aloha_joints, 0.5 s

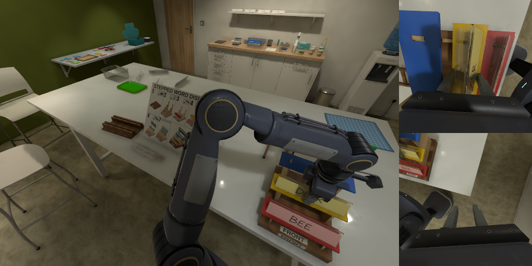R joints 27 10 18 56 -9 100 -55, 447 -389 337, 23 20 -95, 65 -76 0, 34. L joints -14 31 21 90 -36 71 -23, 477 63 127, 14 5 -99, -93 -35 -14, 54. Torso joints 592. Base. Head 51 40. Camera 26 65 616, 48 60 -65, 78 -62 0
[-0.239, 0.536, 0.369, 1.570, -0.634, 1.244, -0.405, 0.49, 0.464, 0.178, 0.314, 0.973, -0.158, 1.741, -0.956, 0.31, 0.592, 0.000, 0.000, 0.000, 0.896, 0.702]

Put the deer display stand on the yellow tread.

[-0.240, 0.539, 0.368, 1.569, -0.634, 1.243, -0.405, 0.53, 0.464, 0.178, 0.314, 0.973, -0.158, 1.741, -0.956, 0.31, 0.592, 0.000, 0.000, 0.000, 0.896, 0.702]
